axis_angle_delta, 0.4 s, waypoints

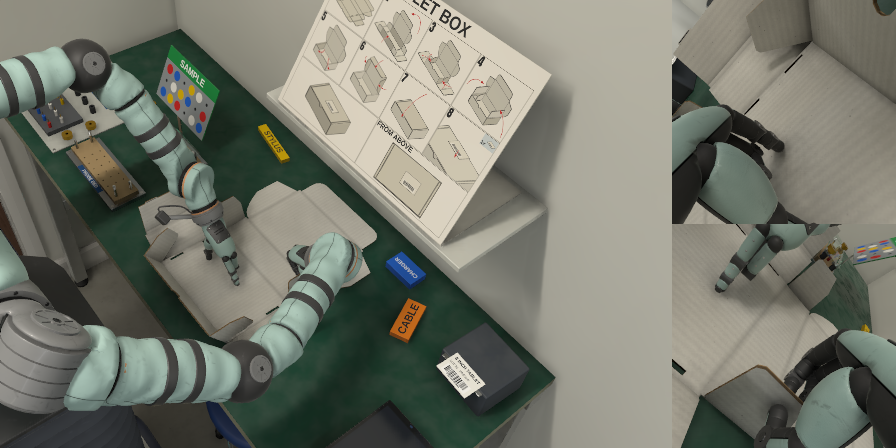R 552 -108 45, 7 1 -100, 7 100 1, 2, tips 14 27 88, 17 44 85, 5 38 59. L 452 24 13, 0 -1 -100, -9 100 -1, 52, tips 14 5 103, 13 -82 106, 5 -36 62. Base. Camera 11 -763 1216, 45 47 -76, 77 -63 6

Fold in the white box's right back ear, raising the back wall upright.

right position: 0.0 -0.6 -0.1; rotation: -0.24 0.08 0.97 2.3; gripper: 0.3; thumb: 0.0 -0.1 0.3; index: -0.2 0.8 0.7; middle: 0.0 0.0 0.1
left position: -0.1 0.3 -0.9; rotation: 0.94 0.27 0.19 0.6; gripper: 3.7; thumb: 0.2 -0.2 0.1; index: 0.1 1.1 0.1; middle: 0.0 0.0 0.0
base: 0.1 0.0 0.0
